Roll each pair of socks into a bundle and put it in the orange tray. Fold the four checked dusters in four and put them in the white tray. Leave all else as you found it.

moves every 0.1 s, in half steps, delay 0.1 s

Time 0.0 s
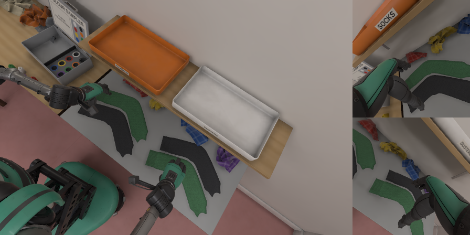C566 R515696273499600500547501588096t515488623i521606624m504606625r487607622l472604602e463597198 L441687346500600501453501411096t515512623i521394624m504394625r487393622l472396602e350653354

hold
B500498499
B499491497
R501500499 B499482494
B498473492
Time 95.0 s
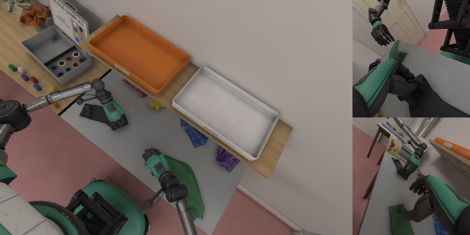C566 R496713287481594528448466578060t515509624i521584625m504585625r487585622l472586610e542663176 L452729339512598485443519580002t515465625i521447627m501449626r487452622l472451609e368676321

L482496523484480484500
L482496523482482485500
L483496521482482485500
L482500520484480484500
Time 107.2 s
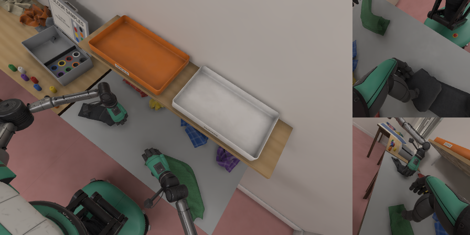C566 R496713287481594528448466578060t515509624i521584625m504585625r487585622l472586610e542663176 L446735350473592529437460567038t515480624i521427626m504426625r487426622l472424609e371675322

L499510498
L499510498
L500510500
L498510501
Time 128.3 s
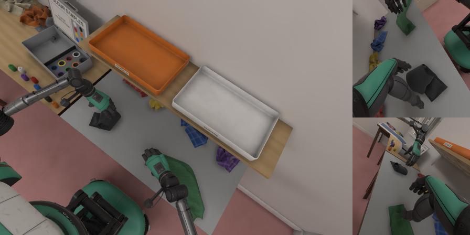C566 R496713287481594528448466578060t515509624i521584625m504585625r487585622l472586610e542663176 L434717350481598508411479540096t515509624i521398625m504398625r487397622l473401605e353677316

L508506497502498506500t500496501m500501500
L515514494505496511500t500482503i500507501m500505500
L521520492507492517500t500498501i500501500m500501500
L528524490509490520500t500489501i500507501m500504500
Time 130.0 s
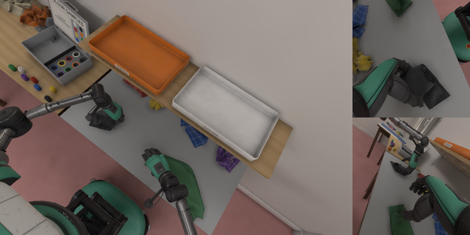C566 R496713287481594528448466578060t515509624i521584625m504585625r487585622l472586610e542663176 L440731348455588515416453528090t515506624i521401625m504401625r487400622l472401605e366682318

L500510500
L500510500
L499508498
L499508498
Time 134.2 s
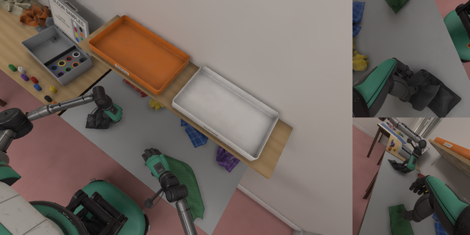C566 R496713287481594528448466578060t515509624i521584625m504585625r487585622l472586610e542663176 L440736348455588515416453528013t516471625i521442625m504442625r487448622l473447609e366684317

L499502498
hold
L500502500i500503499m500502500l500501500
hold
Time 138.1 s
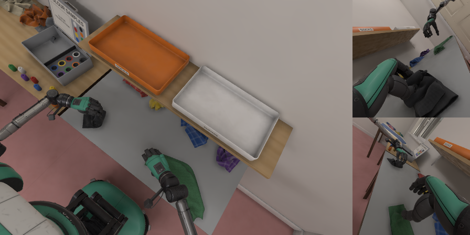C566 R496713287481594528448466578060t515509624i521584625m504585625r487585622l472586610e542663176 L427734352568572488429569514010t516468624i521442626m504443626r488449622l473448609e341695294

hold
hold
L502500499499502498500
L507494500499504498500t501490497i500509497m501504498
L514488500498506497500t502475491i499516494m501508496
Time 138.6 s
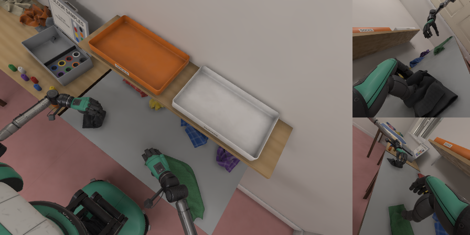C566 R496713287481594528448466578060t515509624i521584625m504585625r487585622l472586610e542663176 L427734352568572487430570514010t515468624i521442626m504443626r488449622l473448609e341696294

L523484501497508495500t505462481i498523489m501512494
L529480499498508494500t505460479i498525488m501513494r500502499
L533482499499508496500t505461478l500501500
L534486496499510498500t505461478i496526487m500514493r500504499
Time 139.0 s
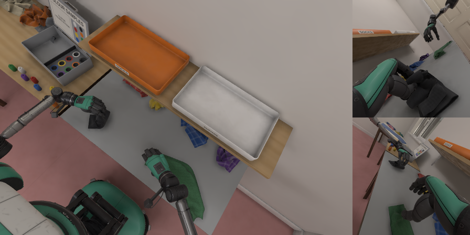C566 R496713287481594528448466578060t515509624i521584625m504585625r487585622l472586610e542663176 L432731352570570482432572516005t516464623i523443626m504444625r487448623l473448609e345697296

L535490495499510498500t505461478i497527487l500502500
L535492495499510496500i497528487m501515493r500505499l500502500e528500519
L537494494499510496500t505460478e530500518
L535492495500510497500e530504515
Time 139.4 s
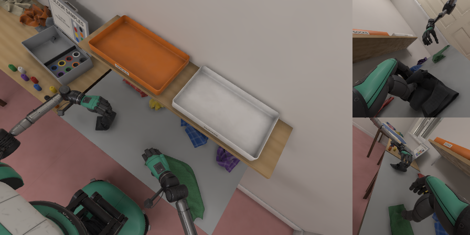C566 R496713287481594528448466578060t515509624i521584625m504585625r487585622l472586610e542663176 L440729350569568476436574522005t516464623i522443626m504445626r486449623l472450609e351697300

L530494494499508498500i497529486m500515492
L524496496499506498500t504459477
L513496498500504500500
Lm496515493
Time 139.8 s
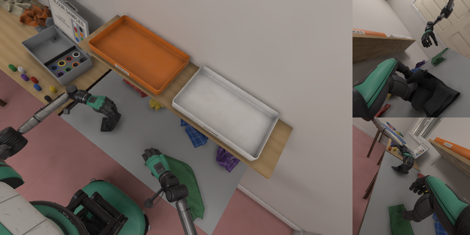C566 R496713287481594528448466578060t515509624i521584625m504585625r487585622l472586610e542663176 L446728349569567471438574525005t518464624i522444627m509445626r486450623l473451609e357698303

hold
Lm497515492
Li497529486m500516492
hold
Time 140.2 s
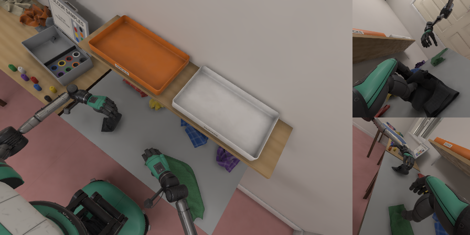C566 R496713287481594528448466578060t515509624i521584625m504585625r487585622l472586610e542663176 L446728349568567471438574525004t517464624i521444627m503446626r486450623l473451609e358698303

Lt505458476r501503499
Lt505457476i497530485
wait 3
Li497531485m504515492
hold
hold
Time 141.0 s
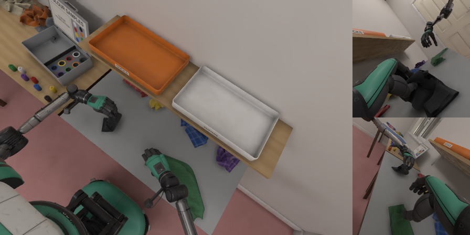C566 R496713287481594528448466578060t515509624i521584625m504585625r487585622l472586610e542663176 L446728349568567471438574525004t517464624i521444627m501447626r487451623l473451609e358698303

Lt504456475
hold
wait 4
L492502499500496500500
L483504497502492499500
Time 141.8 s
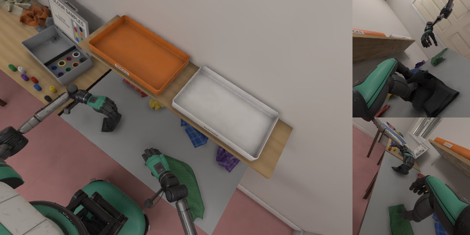C566 R496713287481594528448466578060t515509624i521584625m504585625r487585622l472586610e542663176 L446728349568567471438574525004t518465624i521445627m507446627r487451623l473451609e358698303

L475506496502486499500
L471508496500484500500
L469510497500484500500
L469508497499484498500
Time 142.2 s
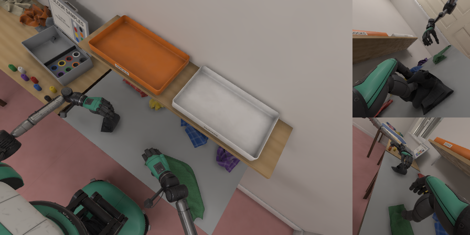C566 R496713287481594528448466578060t515509624i521584625m504585625r487585622l472586610e542663176 L442729348571567477436574521004t518465624i521445627m507446627r487451623l473451609e351699298

L469508497500484500500
L471510496500486500500
L472514495500484500500e467494474
L473514497500484503500e467492474
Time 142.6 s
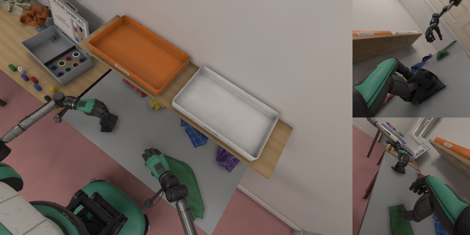C566 R496713287481594528448466578060t515509624i521584625m504585625r487585622l472586610e542663176 L435731348573567486434574512004t518465624i522445627m507446627r487451623l473451609e343699292

L476512497500486503500
L482510498501490502500
L490506500501494502500
hold
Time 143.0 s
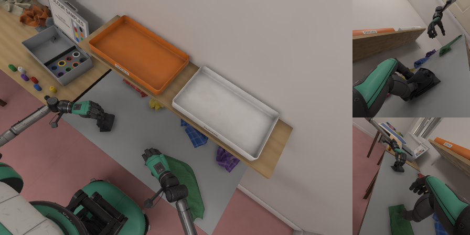C566 R496713287481594528448466578060t515509624i521584625m504585625r487585622l472586610e542663176 L430734348573568494432573506004t518465624i522445627m507446627r487451623l473451609e338698287

hold
hold
hold
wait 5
L499500498499500506500t503460479i497526488m498514492r501500499l499498500
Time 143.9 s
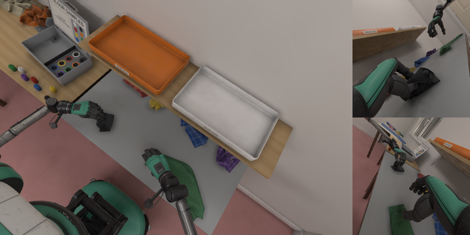C566 R496713287481594528448466578060t515509624i521584625m504585625r487585622l472586610e542663176 L430734348573568495432573505004t518465624i522445627m507446627r487451623l473451609e337697287

L499500498501500512500t500480491i499510495m498502496r500492500l497491501
L497498500500500514500t498504499i499489499m497488498r500483499l499481501
L497498500500500514500t497514500i499484498m497483499r500482499l500480500
L497498500500500514500t498517501i499484498m498484499r501487499
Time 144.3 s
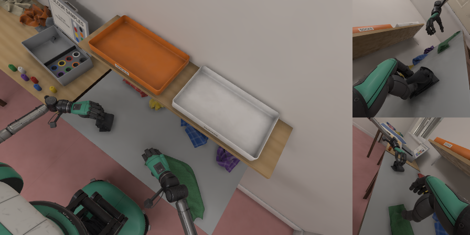C566 R496713287481594528448466578060t515509624i521584625m504585625r487585622l472586610e542663176 L429734348567574495426567505013t517466623i521438626m505438625r487439622l470437611e335695288

L497498500500500514500t498515500i499488498r501492499l501492499
L497498500502500513500t500504500i500496500m500497500l501496499
L497498500502500513500t500499500i500501501m500501501r500498500
L497498500499500513500
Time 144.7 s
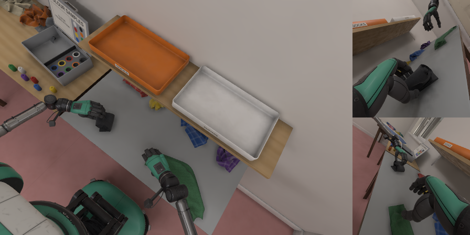C566 R496713287481594528448466578060t515509624i521584625m504585625r487585622l472586610e542663176 L428734348559581496420559506040t515481624i521425625m504426625r488428621l472426609e333690290

L498498501500500514500m500501500
L498498501500500514500t500499500
L497498500500500514500e491470516
L497498500500500514500
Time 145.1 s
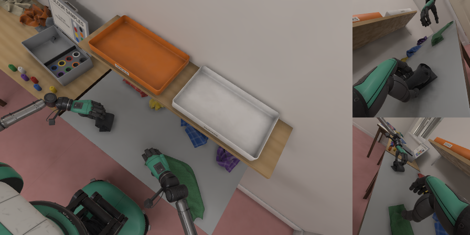C566 R496713287481594528448466578060t515509624i521584625m504585625r487585622l472586610e542663176 L427734348550586496414550506037t515479624i521427626m504427625r488427622l472426609e331685293

L497498500501500512500
L497500500500500507500
hold
hold
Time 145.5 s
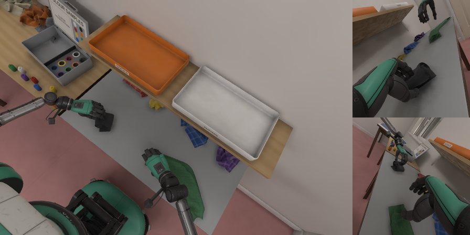C566 R496713287481594528448466578060t515509624i521584625m504585625r487585622l472586610e542663176 L427734348544590496410544506037t515479624i521427626m504427625r488427622l472426609e330680295

hold
L500490500502500506500t500503500i500498500m500497500r500497500l500497500
L500482500501500512500t500508500i500492500m500492500r500491500l500491500
L500474500501500516500t500514500i500487500m500487500r500486500l500486500
L497470500502500520500t500517500i500484500m500484500r500484500l501487499
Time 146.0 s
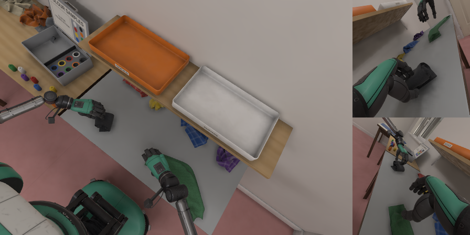C566 R496713287481594528448466578060t515509624i521584625m504585625r487585622l472586610e542663176 L426732348540592497409540506043t515482624i521424626m504424625r488424622l472422609e329677297

L502466499502500520500t500518500i500483500m500483500r500483500l501488497
L505470497500500522500t500518500i500484500m500482500r500486500l500489496
L510472498502500523500t500514498i500489499m500485500r500488500l500489495
L515472497502498523500i500492498r500492500l499492496
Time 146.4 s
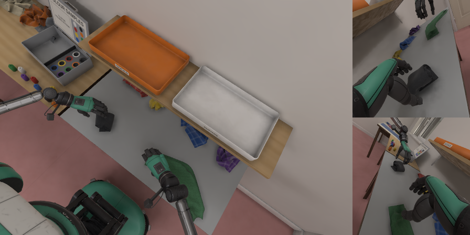C566 R496713287481594528448466578060t515509624i521584625m504585625r487585622l472586610e542663176 L426726348525597498403525507087t515504625i521402626m504403626r487403622l473404607e328668301

L519472496500498524500r500494500l500495497
L521474495500496524500t500502500
L519480496502496520500
L517484496501498516500
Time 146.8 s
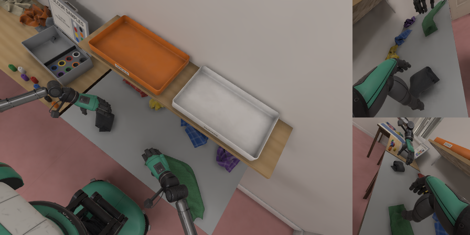C566 R496713287481594528448466578060t515509624i521584625m504585625r487585622l472586610e542663176 L429721347507600500400507505096t515512623i521394624m504394626r487393622l472396602e333669305

L509490499l500501501
L503496500
Ll499500500
Ll500499500
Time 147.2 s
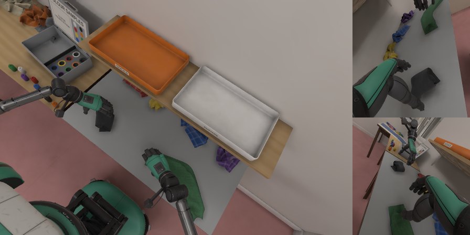C566 R496713287481594528448466578060t515509624i521584625m504585625r487585622l472586610e542663176 L431719347500600500400500504096t515512623i521394624m504394626r487393622l472396603e336671307

hold
hold
hold
hold
hold
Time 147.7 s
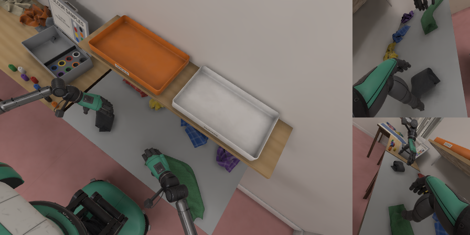C566 R496713287481594528448466578060t515509624i521584625m504585625r487585622l472586610e542663176 L431719347500600500400500504096t515512623i521394624m504394626r487393622l472396602e336671307

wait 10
L503510500
L503520500500498500500
L506530501
L506536501500498500500
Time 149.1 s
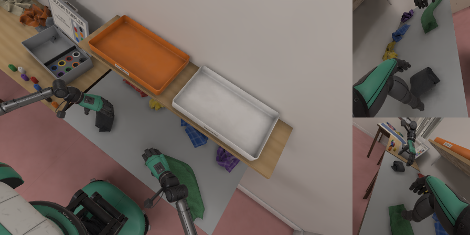C566 R496713287481594528448466578060t515509624i521584625m504585625r487585622l472586610e542663176 L431722347500600500400500503096t515512623i521394624m504394626r487393622l472396602e336672307

L506540501500498500500
L503540500500498500500
L503540500
L500538500
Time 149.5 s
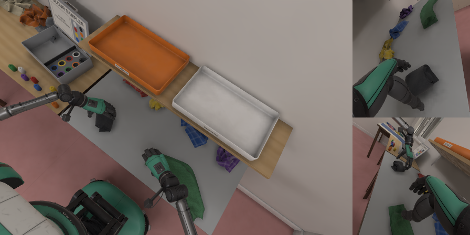C566 R496713287481594528448466578060t515509624i521584625m504585625r487585622l472586610e542663176 L432730348500600500400500502096t515512623i521394624m504394626r487393622l472396602e338676307

L500532500
L500526500
L500514500
hold
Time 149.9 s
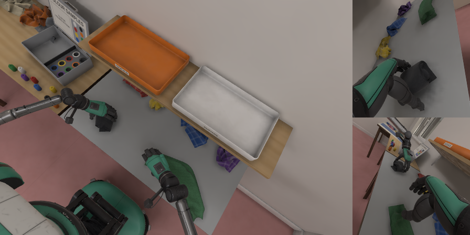C566 R496713287481594528448466578060t515509624i521584625m504585625r487585622l472586610e542663176 L433737348500600500400500502096t515512623i521394624m504394626r487393622l472396602e339679306

hold
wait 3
L500504500
L500506500
L502508499
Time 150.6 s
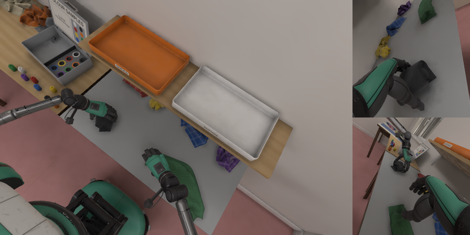C566 R496713287481594528448466578060t515509624i521584625m504585625r487585622l472586610e542663176 L433738348500600500400500502096t515512623i521394624m504394626r487393622l472396602e339679306

L500508500
L499510498
L499508498
L500508500
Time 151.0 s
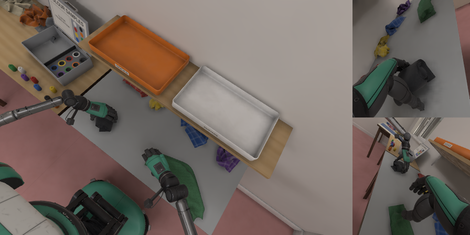C566 R496713287481594528448466578060t515509624i521584625m504585625r487585622l472586610e542663176 L433740347500600500400500502096t515512623i521394624m504394626r487393622l472396602e339680305

L500508500
L500500500
hold
hold
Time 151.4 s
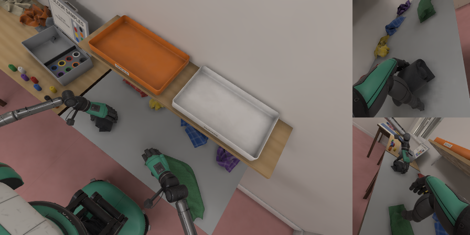C566 R496713287481594528448466578060t515509624i521584625m504585625r487585622l472586610e542663176 L433740348500600500400500502096t515512623i521394624m504394625r487393622l472396602e339680305

hold
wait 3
Lt500490502i500510502m500505500r500505500l500503502
L498498501t500485502i500515502m500511500r500511500l500507504
Lt500485501i500515501m500512500r500511500l500508504
